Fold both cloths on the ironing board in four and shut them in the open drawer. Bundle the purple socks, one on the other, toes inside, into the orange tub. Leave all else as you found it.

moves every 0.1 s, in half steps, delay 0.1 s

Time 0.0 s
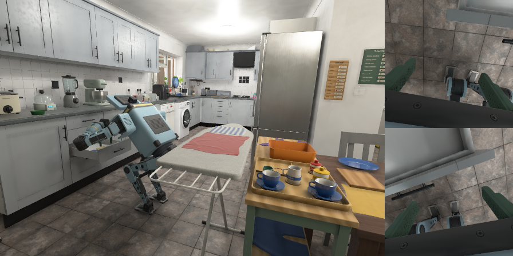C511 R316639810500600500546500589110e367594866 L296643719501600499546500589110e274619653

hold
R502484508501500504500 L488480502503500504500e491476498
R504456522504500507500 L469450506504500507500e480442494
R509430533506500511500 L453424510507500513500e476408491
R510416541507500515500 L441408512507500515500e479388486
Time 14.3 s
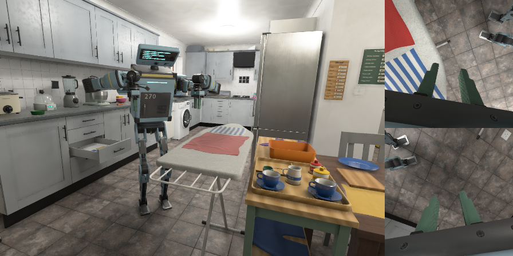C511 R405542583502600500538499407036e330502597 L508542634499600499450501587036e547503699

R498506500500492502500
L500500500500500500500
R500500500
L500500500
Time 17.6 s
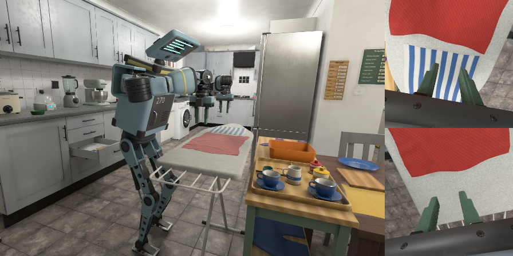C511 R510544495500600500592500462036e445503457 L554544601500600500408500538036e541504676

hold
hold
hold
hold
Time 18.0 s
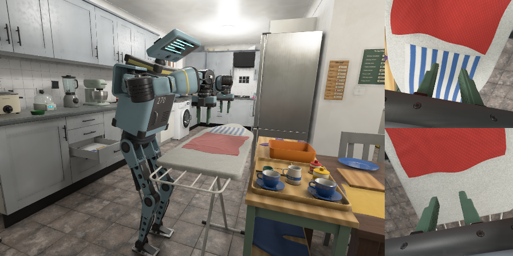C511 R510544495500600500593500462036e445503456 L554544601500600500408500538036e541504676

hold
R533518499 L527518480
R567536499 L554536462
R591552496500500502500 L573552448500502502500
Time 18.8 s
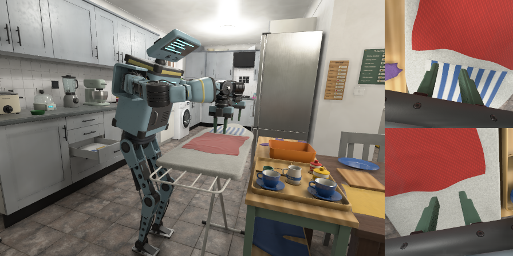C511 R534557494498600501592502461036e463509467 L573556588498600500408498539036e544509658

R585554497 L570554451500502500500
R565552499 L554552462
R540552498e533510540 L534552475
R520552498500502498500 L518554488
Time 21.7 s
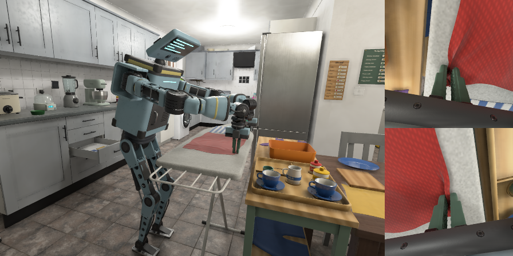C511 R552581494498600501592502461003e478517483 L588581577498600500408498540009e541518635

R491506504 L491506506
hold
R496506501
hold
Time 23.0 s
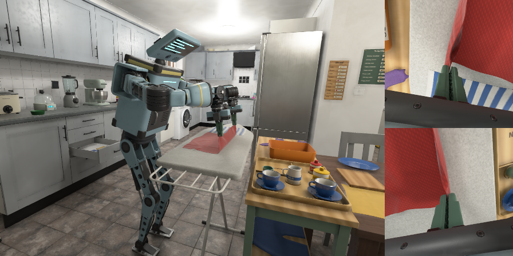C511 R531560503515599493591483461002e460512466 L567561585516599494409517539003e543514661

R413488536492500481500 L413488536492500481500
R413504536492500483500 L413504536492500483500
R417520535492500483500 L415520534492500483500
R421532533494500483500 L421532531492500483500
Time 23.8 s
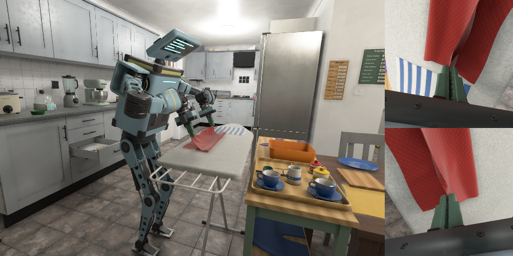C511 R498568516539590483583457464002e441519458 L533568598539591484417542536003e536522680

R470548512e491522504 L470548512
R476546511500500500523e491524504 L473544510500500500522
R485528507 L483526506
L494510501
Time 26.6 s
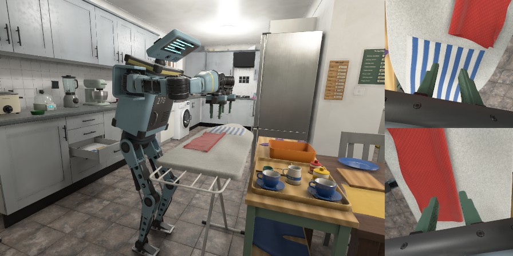C511 R531544539500600500593500463036e480501482 L558544606500600501407499537036e540507678

B500507500
B500512500
B500516501
B499520501
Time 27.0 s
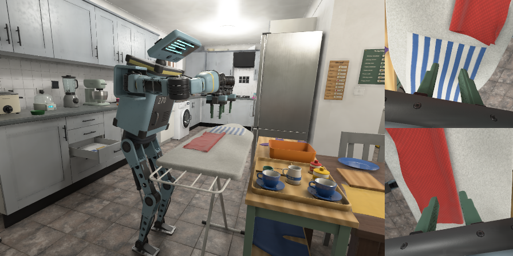C511 R532544542500600500593500463036e481501485 L559544609500600501407499537036e541507681

B499524501
B500528501
B500531501
B500534501
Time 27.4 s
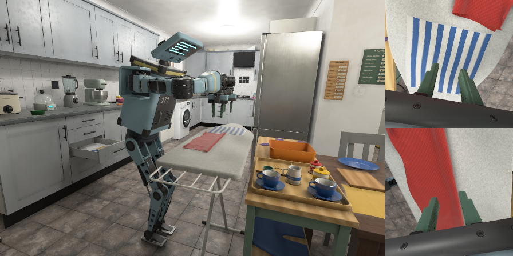C511 R536544553500600500593500463036e485501495 L563544620500600501407499536036e545507690

B500535501
B500536501
B500537501
B500537501
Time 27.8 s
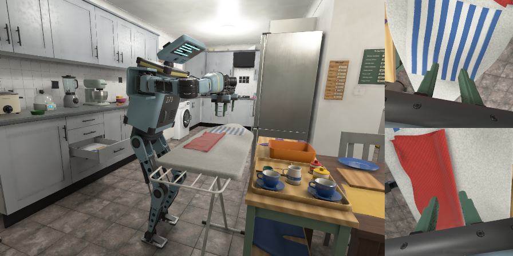C511 R542544568500600500593500463036e491501509 L569544635500600501407499536036e550507705

B499536501
B499534502
B500532502
R500500498 B500530501
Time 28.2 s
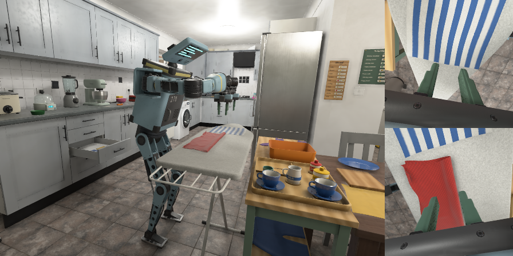C511 R548544583500600500593500464036e498501524 L574544650500600501407499535036e555507720

B500528500
L500500500 B500524501
B500520501
B500515501
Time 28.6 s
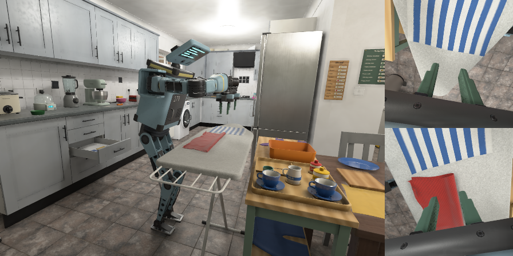C511 R553544594500600500593500464036e502501536 L579544662500600501406499535036e560507732

B500511500
B500506500
hold
hold
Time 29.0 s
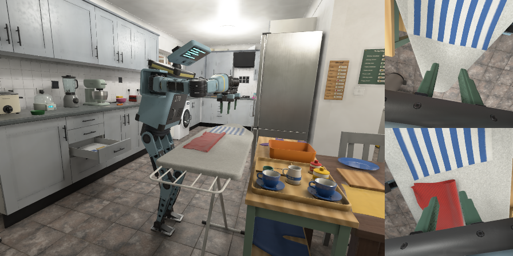C511 R554544598500600500593500464036e504501541 L580544666500600501406499535036e561507737

R524518499 L516518478
R553538501 L536538458
R574554503500498502500 L550556445500500502500
R586558503 L559560437
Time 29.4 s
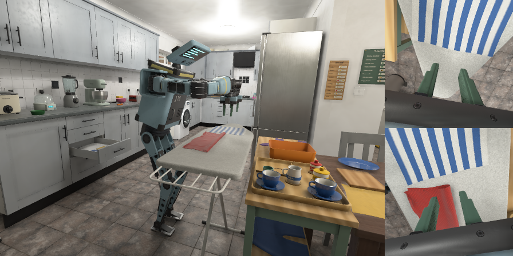C511 R561550598499600500593500464036e506503543 L585550659499600501406499535036e563508732

R588562502500498500500 L558562433500498500500
R584562503502498500500 L556562433500498500500
R576562503 L551560441
R564560503500500500500 L543560450
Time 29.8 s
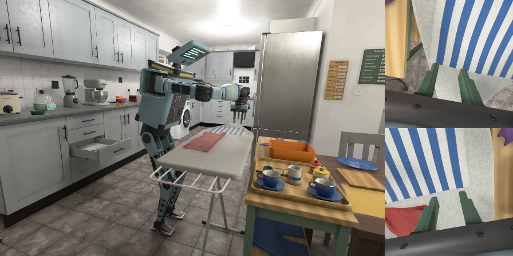C511 R580563598498600501594502466036e514508558 L598563645498600501406498534036e565513715

R543554501 L530556467
R523550501 L517550482
R510548500 L507548493
R502546502 L502546498500500500500
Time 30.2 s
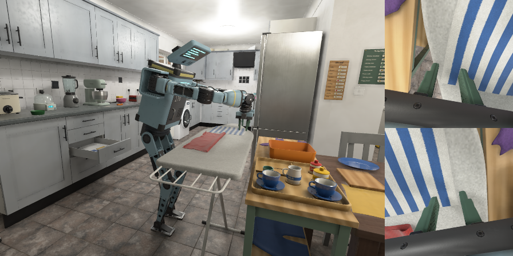C511 R588575599498600501594502466036e517512571 L603575639498600501406498534036e564518704

R500528502 L500530500
R500508500
hold
R500500500500498500500
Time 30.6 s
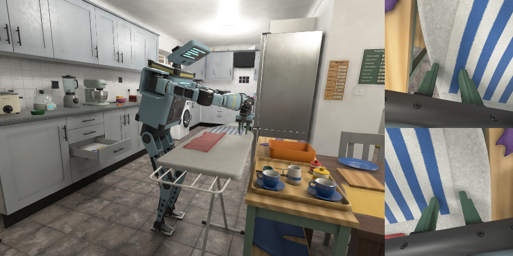C511 R588580599498600501594502466036e517515573 L603580639498600501406498534036e563521703

hold
R500500500500500500500
hold
L500500500
R500502500 L500502500
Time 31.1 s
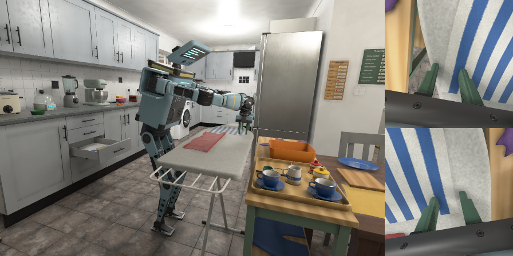C511 R588580599498600501594502466036e517516573 L603580639498600501406498534036e563521703

R500504500 L500506500
R500506500 L500506500
R500506500500500500491 L500506500500500500491
R496504503 L496504501
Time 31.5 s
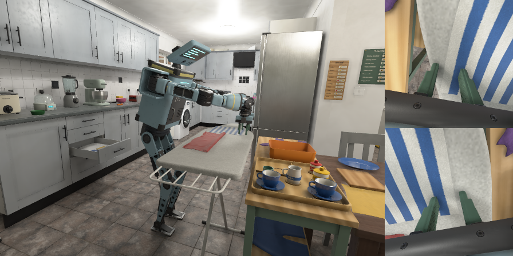C511 R588581599498600501594502466036e517516573 L603581639498600501406498534036e563521703

R495504503500500500482 L495504503500500500487
R494504501 L493506504
R494504501500500500491 L495506503500500500491
R490506502 L491506504
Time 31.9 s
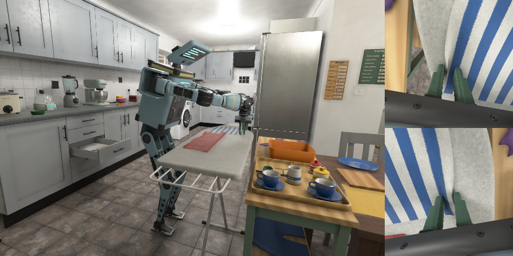C511 R587581600498600501594502466012e517516572 L602581639498600501406498534011e563521704

R492506502500500500495 L493506504500500500495
R490506502 L491506506
R490506502 L491506506
hold
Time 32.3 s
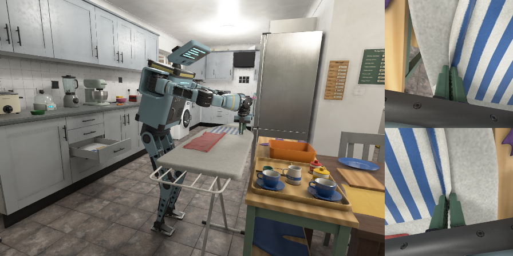C511 R585581600499600501594501466006e516517570 L600581640498600500406498534002e563522706

L496506503
R496506501
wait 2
R483478508499500494500 L483478508499500494500
R466450513496500489500 L466452513497500486500
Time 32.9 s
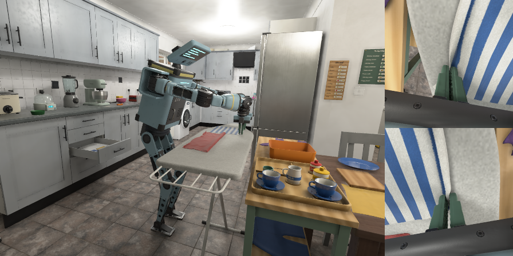C511 R585581600499600501594501466006e516517569 L600581640498600500406498534002e563522706

R454432516492502483500 L455436517494500481500
R445436519492502481500 L445436519492500479500
R437448523492500479500 L437446523491500477500
R431458524491500477500 L431458524491500477500
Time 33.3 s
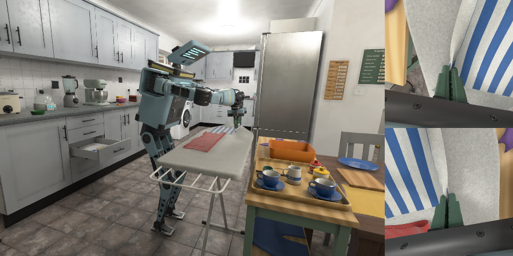C511 R576568604511599496593488466003e512514556 L590569643511599496407512534002e563519719

R426472527491500475500e482488463 L426472527491500475500
R424484530490500473500 L422484528490500473500
R422500530490500473500 L420502529491500475500
R424514528491500475500 L424516528491500475500e484516532
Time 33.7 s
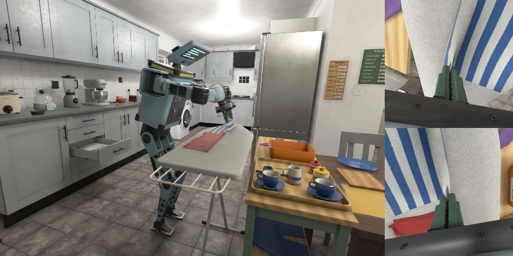C511 R560562609530595489589468468003e508511547 L574562649531595489411532532002e561519731

R428530527492500479500 L430532525491500477500
R436540525492500481500 L437540521492500481500
R451542520495500487500 L449544519495500487500
R464542514 L462542514
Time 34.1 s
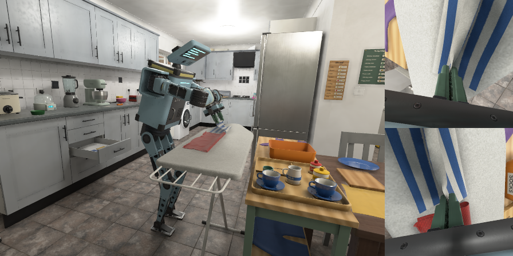C511 R544567615546587483582451470003e507517549 L559568655546587483418549529002e557525737

R471542510 L471542510500500498500
R473542510500500500522 L475542507500500500523
R485526507 L485526505
hold
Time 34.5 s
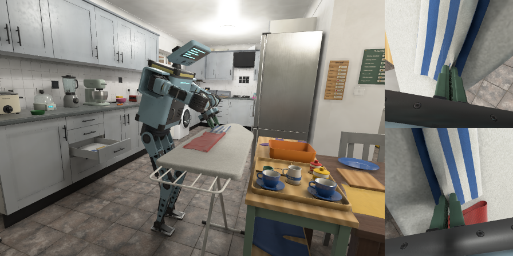C511 R537577618549586483580448470019e506524551 L551578657549586483420552529010e553532738

hold
R496500501501500504500 L498502500503500504500
R481498506509500525500 L485502505509500523500
R467492511518500547500e493492485 L471494510515500544500
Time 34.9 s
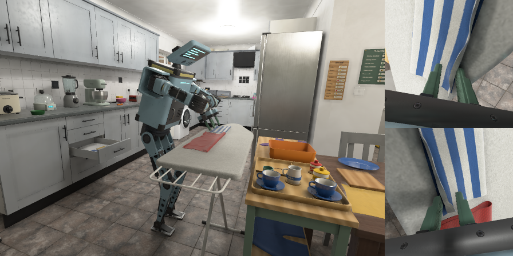C511 R536577618548586483581449470025e506524551 L551578658548586483419551529025e553532738

R476462503519502555500 L475466509519498551500
R487432488519506551513 L489438504518494549513
R480432453517522535500 L495432497510478539500e525460474
R469450419512540518500 L498440488503458526500e523460473
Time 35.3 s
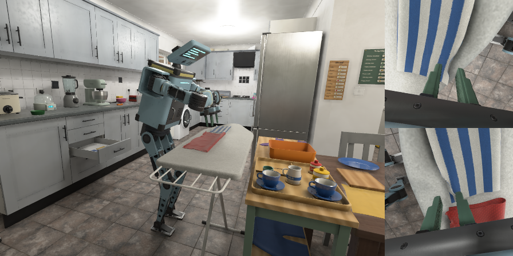C511 R531569618513599494592486464030e505520547 L546571659516599495407517531029e557526736

R460466396506550509500 L497454486501444514500e519464476
R459474390503554504500 L499466486499438506500e516464480
R459480390500556502500 L500476488499438504500e515466483
R461480392500554502500 L502476487498438502500e511472482
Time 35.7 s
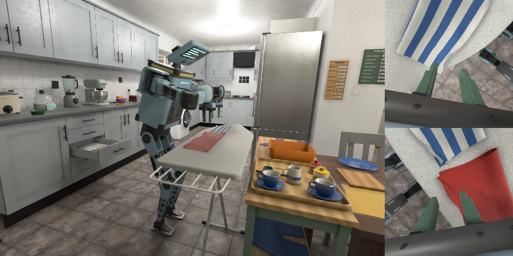C511 R524560598503600499575496434038e491517529 L546560657504600500400504494038e561518731

R461480390500554502500 L500476488498438502500e511466483
R459478390500554502500 L500474488498438502500e511468483
R459480390500554502500 L500474488498438502500e507482484
R461478392500554502500 L500474488498438502500e505488483
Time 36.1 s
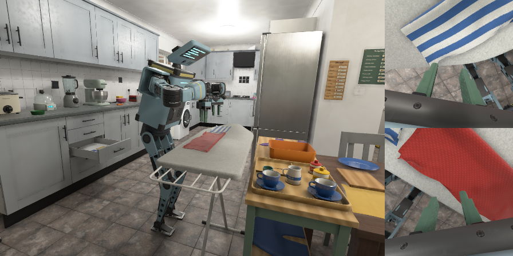C511 R515555574502600498541498409038e468512514 L546555654503600501414503449038e564511727

R461478392502554502500 L500474488498440502500e507468486
R459480390502554502500 L500476488498440502500e508464488
R461478390500554502500 L502478487498446502500
R462478393500552502500 L500482490498458502500
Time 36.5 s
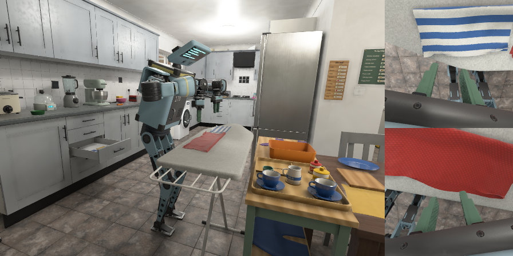C511 R506551550500600500501500400038e442505508 L546549651501600501446501416038e565505724

R467484407500546502500 L499490496500476502500
R473486426500538500500
R485492456500522500500
hold
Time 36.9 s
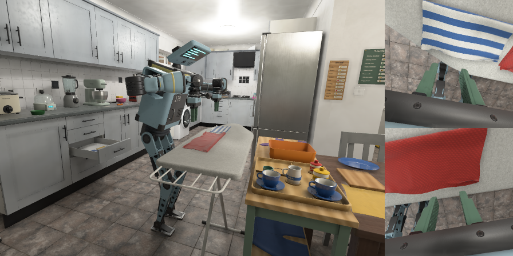C511 R499547529500600500466500406038e426500508 L546547650500600501464501407038e566504723

hold
R500500502
R500502498 L502504502
R504520479 L517522513498500500500
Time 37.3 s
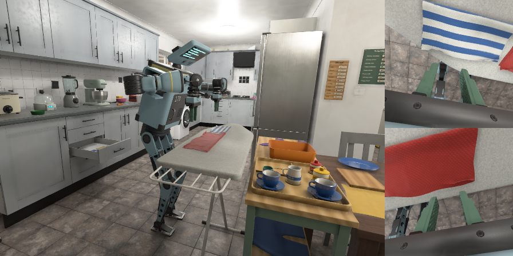C511 R498546527499600500464500407038e425500508 L546547650500600501464501407038e566504723

R510544457502500500500 L536544527496500501500
R512564440504502497500 L553562538496500501500
R513572432504502497500 L560572545496500501500
R511572434504500497500 L556574544496498501500
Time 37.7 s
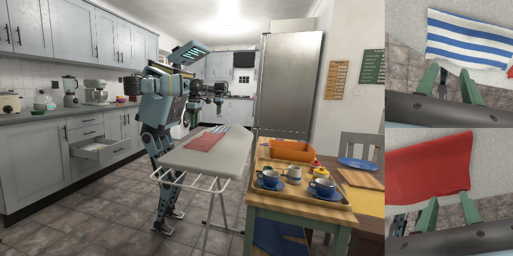C511 R500555519500600502463502407038e424501509 L553555655499600499464498407038e563509731

R511570445 L548570537496498501500
R506562462 L534562526
R504556479 L519556514498500498500e489514517
R502550491500502498500 L507550505
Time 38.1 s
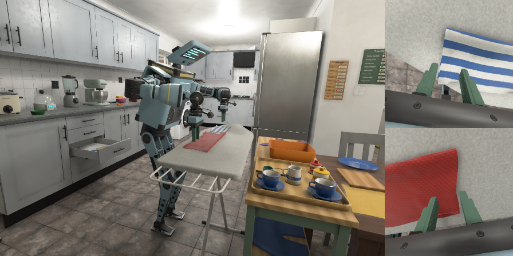C511 R502570507501600504463504407038e425504509 L563571663498600496465496406038e558515742

R500546498 L502548502
R498530500500500500500 L500530500500500500500
R500510500 L500510500
hold
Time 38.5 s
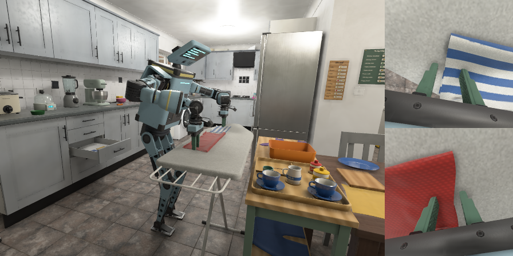C511 R502579506502600504463504407038e427506509 L564580664499600495465495406038e557518742

hold
hold
R500502500 L500502500
R500504500 L500504500
R500506500 L500506498
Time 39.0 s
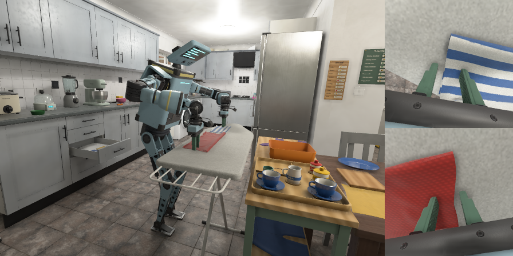C511 R502580506502600504463504407038e427506509 L564580664499600495465495406038e557518742

R500506500500500500491 L500506498500500500490
R503504504 L497504496
R504500507500500500485 L496504493500500500481
R504502509 L496504491
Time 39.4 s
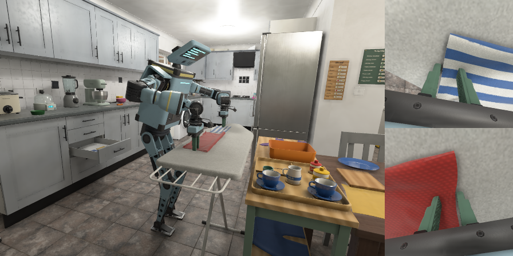C511 R502580507502600504463504407022e427507509 L564581663499600495465495406022e557518742

R504504507500500500491 L496504493500500500490
R504504509 L496504491
R504504507500500500495 L496506493500500502495
R504504509500500500495 L496506491
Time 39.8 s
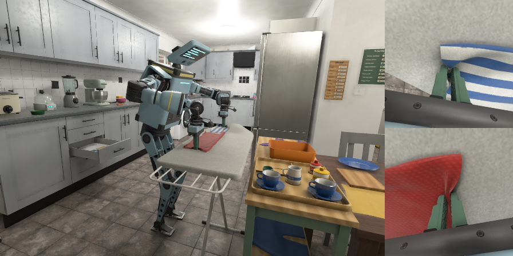C511 R503580509502600504463504407005e428507509 L563581661499600495465495407004e557519740

R504506509 L496504491
L496504493
R503504505
R503504504502500500490 L499504496500500500490
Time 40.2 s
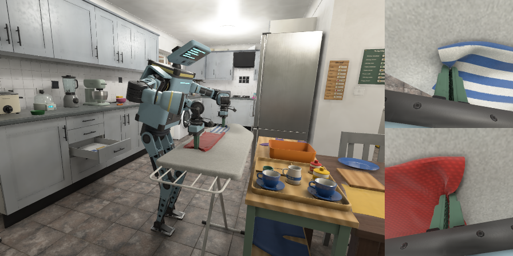C511 R504580510502600503463504407005e428507509 L563581660498600495465495407003e558519739

hold
hold
hold
L495478485509500496500
L488452470519500494500
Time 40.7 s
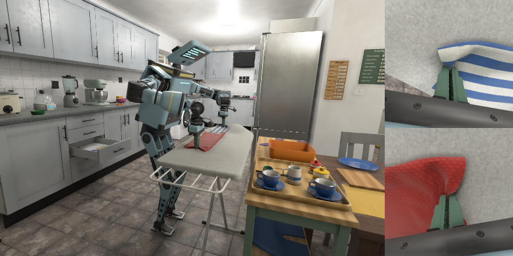C511 R504580510502600504462505407004e428508509 L563581660499600496465495407003e558519739

L483438455525500491500
L479440445527500490500e529466392
L475446438529500490500e526442376
L474456432528500488500e518420368
